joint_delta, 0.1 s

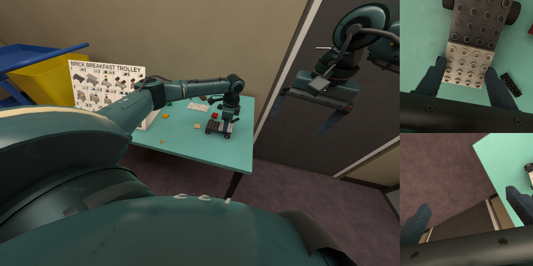R joints 102 13 -87 80 -80 98 -112, 478 -15 250, 0 0 -100, 0 100 0, 110. L joints 74 34 -80 72 78 -87 -34, 556 215 50, 0 0 -100, 95 31 0, 57. Torso joints 292. Base. Head 35 47. Camera 91 45 499, 56 40 -73, 58 -82 0

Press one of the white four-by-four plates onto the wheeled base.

R499496499492500501495500 L492496497483503504488490 T499 B500500500
